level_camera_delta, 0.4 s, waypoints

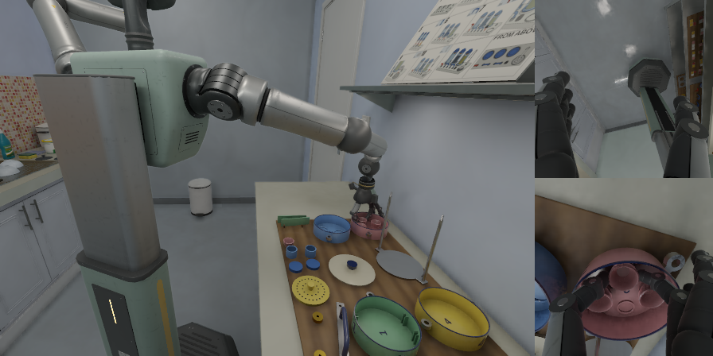R 405 506 888, 5 100 3, 91 -6 41, 32, tips 0 -26 145, 23 86 141, 0 24 146, -23 86 141. L -543 64 1180, 0 100 0, 94 0 -34, 126, tips 0 76 145, 23 -74 147, 0 -74 147, -23 -74 147. Base. Camera 1367, 1 35 94, 100 -2 0

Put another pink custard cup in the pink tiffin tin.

R500498500499500500502t500499500i500500499m500501500r500500500 L500500500500500500500 B500500500
